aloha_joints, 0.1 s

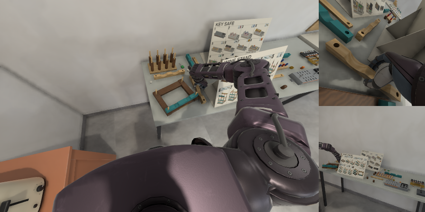R joints 73 46 -115 68 63 -68 129, 501 -390 25, 0 12 -99, -1 -99 -12, 32, tips 13 18 104, 20 61 105, 5 62 105, -9 34 55, -18 33 50. Torso joints 723. Base. Camera 113 -18 644, 44 -10 -89, -23 -97 0
[1.278, 0.811, -2.000, 1.184, 1.100, -1.179, 2.253, 0.39, 0.013, 0.018, 0.104, 0.020, 0.061, 0.105, 0.005, 0.062, 0.105, -0.009, 0.034, 0.055, -0.018, 0.033, 0.050, 0.723, 0.000, 0.000, 0.000]

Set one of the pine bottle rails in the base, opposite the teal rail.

[1.263, 0.800, -1.997, 1.162, 1.102, -1.169, 2.248, 0.32, 0.013, 0.020, 0.104, 0.020, 0.058, 0.105, 0.005, 0.059, 0.105, -0.009, 0.034, 0.056, -0.018, 0.033, 0.050, 0.723, 0.000, 0.000, 0.000]
